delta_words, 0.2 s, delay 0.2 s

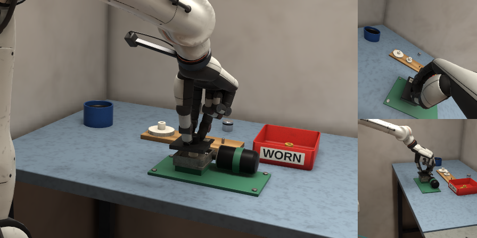R 46 350 1101, -4 100 5, 43 -3 90, 21, tips 21 47 176, 34 89 178, 8 90 177, -15 60 80, -31 59 72. Camera 440, 2 28 96, 100 -5 0

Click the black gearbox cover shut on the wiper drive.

R right 1 down 4 cw 1 close 15t502523492i498488496m500488495r500500500l501500500
